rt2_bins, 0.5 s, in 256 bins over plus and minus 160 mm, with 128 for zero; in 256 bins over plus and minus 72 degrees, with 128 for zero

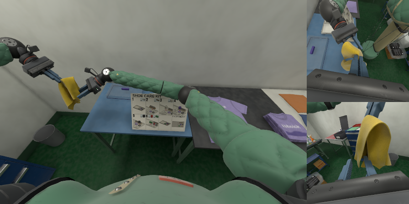R 581 448 343, -53 79 -31, 83 55 0, 35. L 601 519 432, -20 -68 -71, -96 29 0, 3. Base. Head 0 48. Camera 142 10 773, 66 -1 -75, 0 -100 1

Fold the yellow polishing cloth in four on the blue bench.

0 127 129 127 128 128 128 200 128 128 128 128 128 128 242 128 128 128 128 128
